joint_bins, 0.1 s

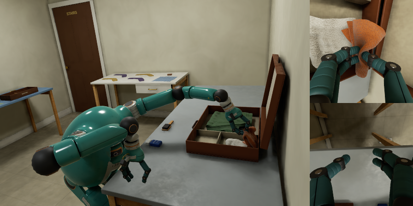R joints 137 91 -82 120 -66 96 55, 431 -254 930, 0 -1 -100, -100 -8 0, 47, tips 0 -33 145, 12 31 147, -12 32 147. L joints 129 64 -89 60 -91 66 31, 775 305 921, 52 4 -85, 85 5 52, 2, tips 0 9 143, 12 -11 145, -12 -10 145. Torso joints 313. Base. Camera 916 -888 1506, -47 82 -31, 88 46 -10

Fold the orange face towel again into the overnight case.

128 128 128 128 128 128 128 96 128 128 128 128 128 128 128 128 128 127 130 128 133 128 130 131 0 128 128 128 128 128 128 128 128 128 128 128 128 128
